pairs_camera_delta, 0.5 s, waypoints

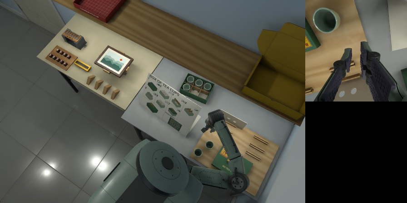R 372 180 1664, 8 39 92, -58 -73 36, 16. Base. Camera 1763, -7 -39 -92

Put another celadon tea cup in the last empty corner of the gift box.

position x=-9 y=+60 z=-22 rotation rx=+1.3 ry=+7.1 rz=+17.6 | base forward=+0 left=+0 turn_left=+0.0
